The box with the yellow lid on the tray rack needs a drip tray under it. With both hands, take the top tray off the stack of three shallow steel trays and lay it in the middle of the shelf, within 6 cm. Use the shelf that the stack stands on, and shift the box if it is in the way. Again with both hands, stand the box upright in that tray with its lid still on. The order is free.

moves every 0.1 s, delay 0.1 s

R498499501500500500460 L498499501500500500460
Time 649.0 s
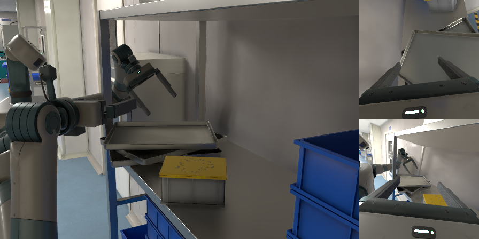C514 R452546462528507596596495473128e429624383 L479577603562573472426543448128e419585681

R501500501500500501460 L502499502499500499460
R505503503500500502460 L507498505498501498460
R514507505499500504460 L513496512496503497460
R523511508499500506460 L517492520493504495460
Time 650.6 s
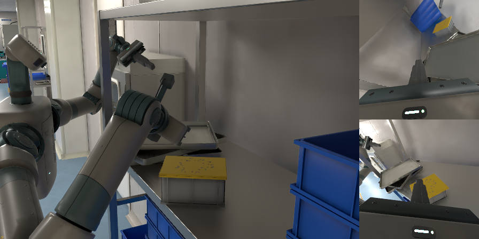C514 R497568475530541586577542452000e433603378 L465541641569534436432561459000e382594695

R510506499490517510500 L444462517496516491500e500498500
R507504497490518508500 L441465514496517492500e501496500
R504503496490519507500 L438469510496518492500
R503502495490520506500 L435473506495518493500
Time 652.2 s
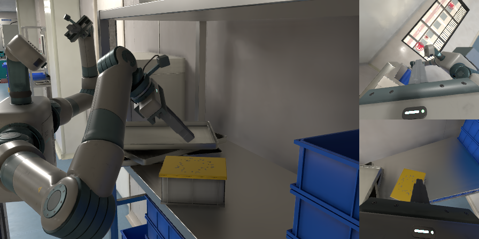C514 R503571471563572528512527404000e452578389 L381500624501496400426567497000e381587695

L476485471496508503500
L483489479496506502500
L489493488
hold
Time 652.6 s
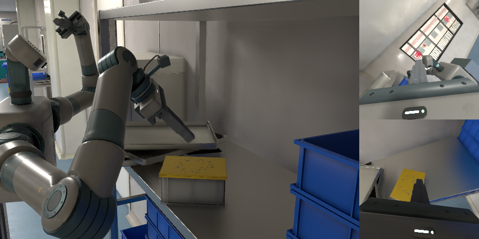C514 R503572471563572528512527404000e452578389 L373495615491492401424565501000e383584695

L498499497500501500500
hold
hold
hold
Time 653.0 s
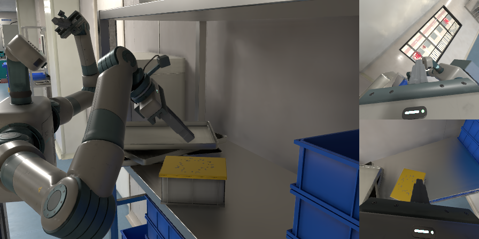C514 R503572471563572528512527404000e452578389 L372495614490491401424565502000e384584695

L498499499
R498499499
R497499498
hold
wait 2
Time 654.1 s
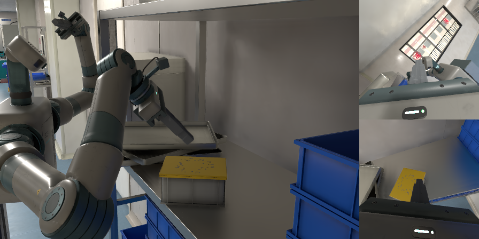C514 R503574471563572528513527404000e451579388 L372497614490491401424565502000e384585695

R500530499e499530499 L499530500e501531500
R499531499e499530499 L499531499e501532500
R498527499e500529500 L498528499e501529500
R498520499e503525502 L498521499e501522500
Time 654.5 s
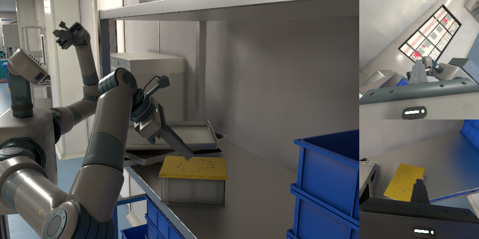C514 R503585471563572528512527404000e451589388 L372508614490491401424565502000e384596695

R499511499e503516502 L498511499
hold
hold
hold
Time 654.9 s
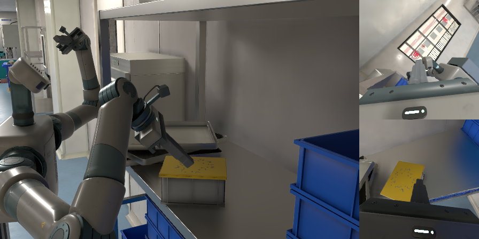C514 R503589471563572528512527404000e452596389 L372512614490491401424565502000e384601695

L499498494499500501500
L500495489499500504500
L501490479498499507500
L502485471496499510500
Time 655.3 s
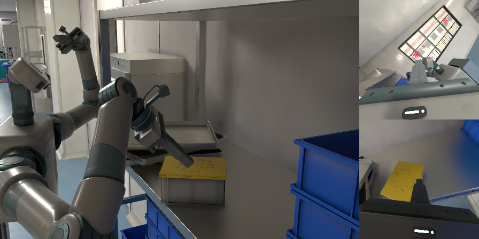C514 R503589471563572528512527404000e452596389 L373511612490490401422562501000e384601695

L503479460495499513500
L505475452494499516500
L508473446493498518500
L511473443492498518500
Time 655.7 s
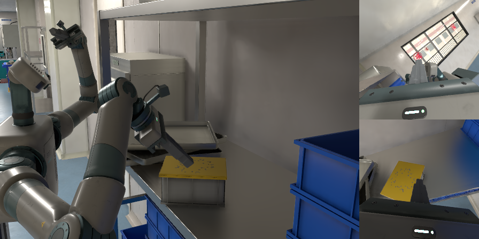C514 R503589471563572528512527404000e452596389 L375504597494483402412548497000e381594695

L513473442492498518500
L515474443493499518500
L517476443494499517500
L520477444495499516500
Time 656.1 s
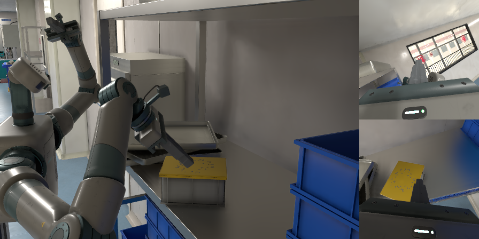C514 R503589471563572528512527404000e452596389 L380494576500474403404527492000e382581693

L523480444495499515500
L526482444496499515500
L529485445497498514500
R498499500 L532488446498497514500
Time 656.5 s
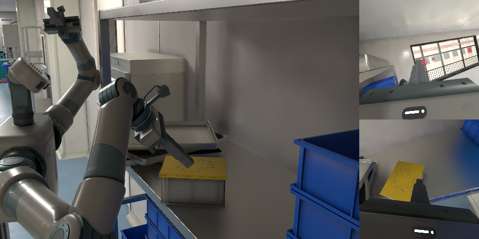C514 R503589471563572528512527404000e452596389 L389487556506470405401507491000e383562687

L535492448498496513500
L538495450499496513500
L541498452499495512500
L544502453500494512500
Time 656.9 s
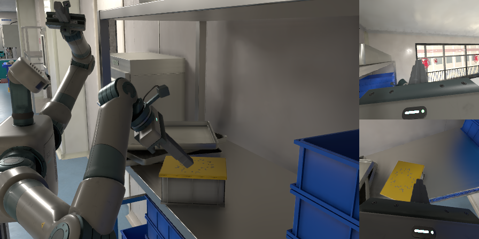C514 R503589471563572528512527404000e452596389 L403484537514470406401491488000e379542678

L546507455501492511500
L546511457501491510500
L547515459502490510500
L548519461503490510500
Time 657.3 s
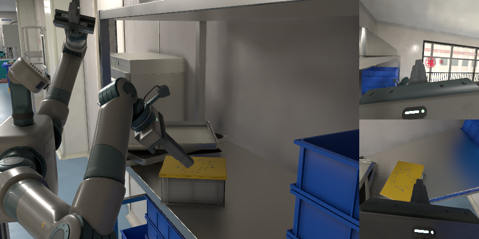C514 R503589471563572528512527404000e452596389 L420487520526474407405478479000e374524663

L549524464504489509500e495463451
L548529466504488509500e502468452
L547534470505487508500e507473454
L545538473507487508500e510477456
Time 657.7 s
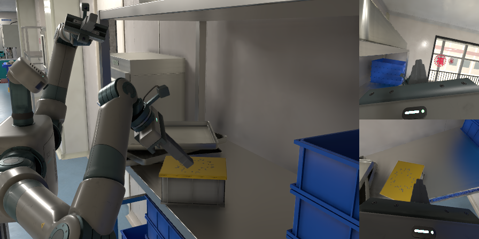C514 R503589471563572528512527404000e452596389 L438496507541482410411468466000e373511646

L542543478508487507500e511481458
L540547482509487507500e510483459
L539550487510486506500e510485460
L538552491512486506500e510487460
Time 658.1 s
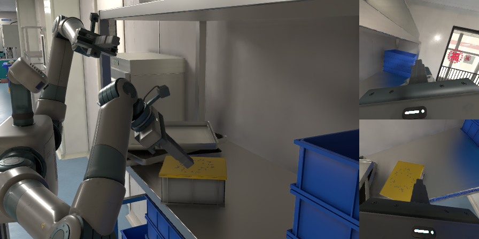C514 R503589471563572528512527404000e452596389 L454512498556495417421465449000e377503631

L538554495513486507500e510489460
L538555499513486507500e510490460
L538554504513487508500e510492460
L538554508513487508500e510493459
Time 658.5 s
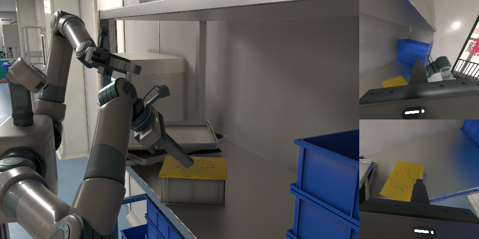C514 R503589471563572528512527404000e452596389 L469532496569513429434469431000e381499617

L538554511512487509500e509494458
L537553513512488509500e511496457
L537552515511489508500e518500462
L537551516511489508500e528504470
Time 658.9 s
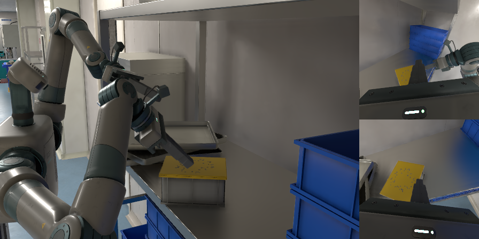C514 R503589471563572528512527404000e452596389 L483552500576531443449474418000e385497603

L538551518510490508500e539509479
L538551519510491508500e546514487
L536550519509492507500e553519496
L534547518508493506500e557524503
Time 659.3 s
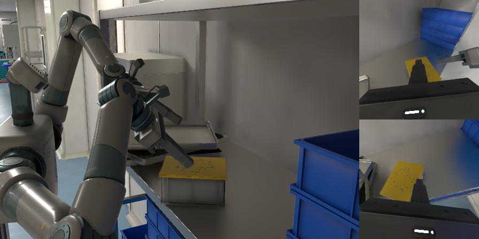C514 R503589471563572528512527404000e452596389 L498571506578545457462480410000e397500595

L528541516507494505500e554527509
L523533514505495505500e548527511
L516523511504496503500e537522510
L510514507502498502500e526516506
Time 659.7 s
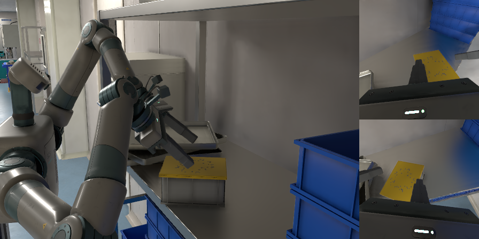C514 R503589471563572528512527404000e452596389 L509586511578554467470486406000e416509598

L503507504e514509503
L500502502e507505500
R498499501 Le503503499
hold
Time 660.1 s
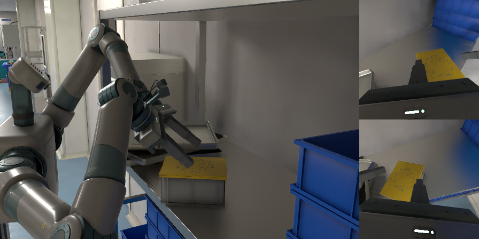C514 R503589471563572528512527404000e452595389 L511589512577555469471487405000e422512600

hold
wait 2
R498498502
R498498503 L497498502
hold
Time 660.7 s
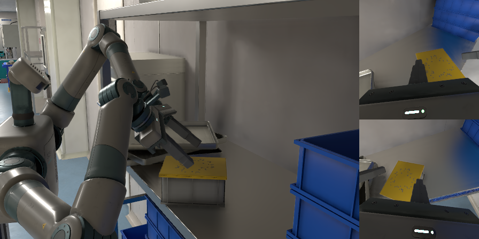C514 R503589471563572528512527404000e452596389 L511589512577555469471487405000e422513600

L497498502
hold
hold
R498507501501499500500 L499507504503495495500
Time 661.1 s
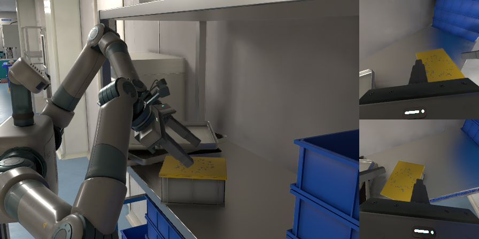C514 R503589471563572528512527404000e452595389 L511589513577555468471486405000e421512600

R497515501502498499500 L500515507504492491500
R496525500502498499500 L500525507504491489500
R497530500 L500530505503493491500
R498534501501499499500 L499536503501497494500
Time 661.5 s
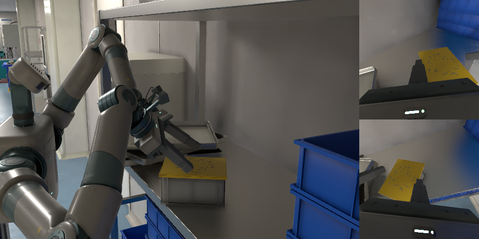C514 R502594471563571531514528405000e449599386 L511594514584550476477492403000e424514595

R498535503 L499539502
R498532504 L499537502499501499500
R498528505 L498531499499502500500
R499520506 L497523496499503500500
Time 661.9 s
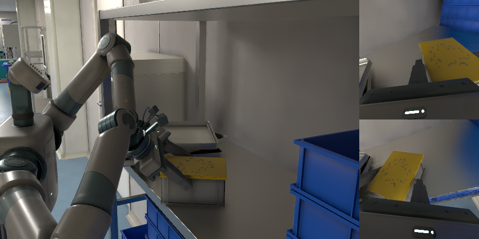C514 R502607471563571532515529406000e442605382 L511608515587545479479494402000e434521591

R500514508 L496515492499503500500
R501507511 L496507491498503500500
R501503513 L496502490498504500500
R500500511 L497500492498503500500
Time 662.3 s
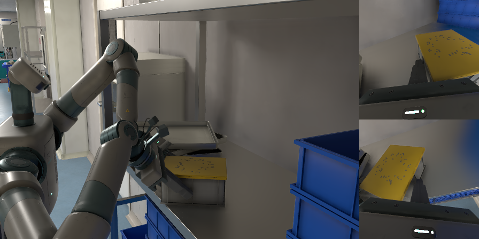C514 R503613474563571532515529406000e442607382 L511615512586545475476493403000e440527590

R500499510 L496499492499503500500
R500496509 L496497492
R501493509501497500500 L495494492499502500500
R501487508501495500500 L494487493499500500500
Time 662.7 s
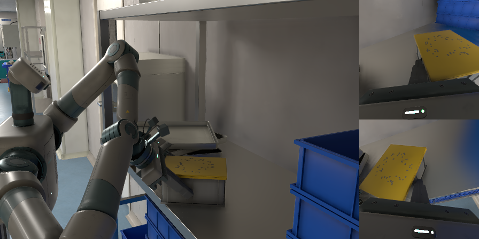C514 R503613475563571530514528405000e445607384 L511615511586545474475492404000e440527591

R502482508502493500500 L492481493499498500500
R502478508502492500500 L491477493499496500500
R502478507502491500500 L490477493499496500500
R502482508502492499500 L491481492499497499500e488489487
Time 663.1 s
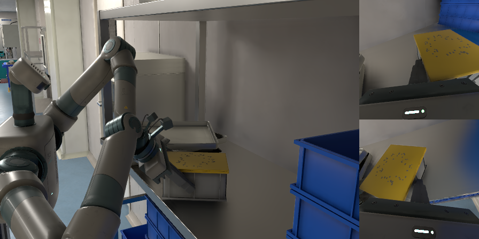C514 R504608475561572533519527406000e446606385 L510610512587545479480492402000e436523588

R502487508502493499500 L493486493498498499500e492493489
hold
hold
hold
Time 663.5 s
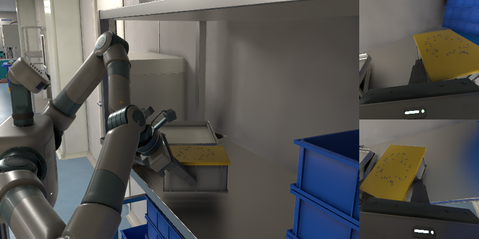C514 R505604474559572537525527407000e447605385 L508606511588545485487492401000e432519584

hold
hold
R500497511502496500500 L496495495499501500500
R504495515502493500500 L496493499499498500500
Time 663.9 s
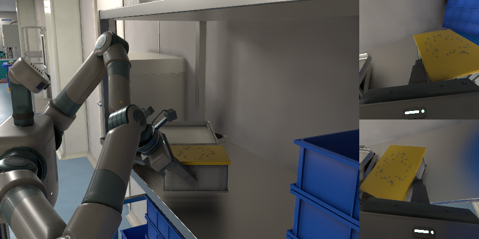C514 R506603475559572537525527407000e447605385 L508606512588545485487492401000e432519584

R509492522502488500500 L497491505499494499500
R514490528502483500500 L497489511499490499500
R519488534502479500500 L497486516498486499500
R521486539503477500500 L496484519498483499500
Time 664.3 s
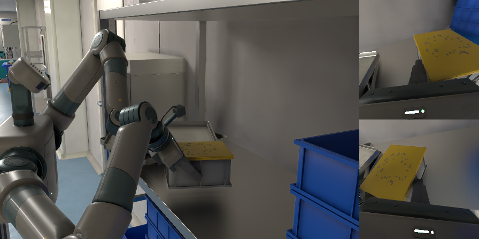C514 R510601480553572544537527411000e450605388 L508603517589545496500492400000e429517582

R522485542503475500500 L496483521498481498500
R520485544502475500500 L496483520498481498500e497499488
R519485545502475500500 L497483519498482498500e504504494
R517485545502476500500 L497483519498482498500e505505494
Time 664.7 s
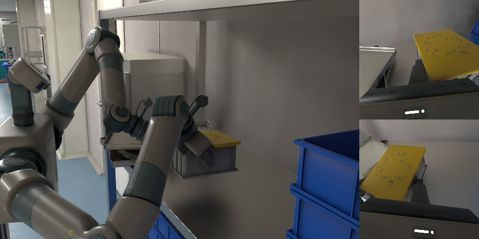C514 R519596491539572557560527425000e462606398 L507598526587545519526491404000e425515577

R516485547502476500500 L498483519498483498500e501503490
R513486547502476500500 L497483518498483498500
R511487547502477500500 L496485517499483498500
R509489547502477501500 L496487516499483498500e507507491
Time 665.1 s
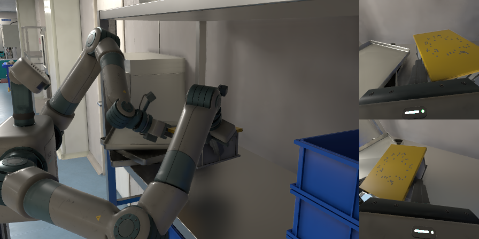C514 R527592505522572566578527444000e473604413 L506594535579545541550490414000e425516574

R506492548502477501500 L496491517499484497500e515512497
R505496549502478501500 L497494518499484497500
R502497550502479501500 L497496520499485497500
R499498550501479501500 L496497519499486497500
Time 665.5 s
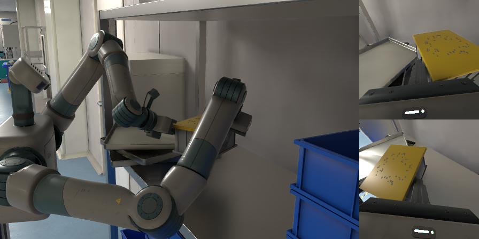C514 R532590519504572569590528466000e482600430 L504592543567545559569490428000e428518572

R494497548501480501500 L494497519499487497500
R491498547501481501500 L493497519499487497500
R489498546501482501500 L493496520499488498500
R487498546501483501500 L492497520499489498500
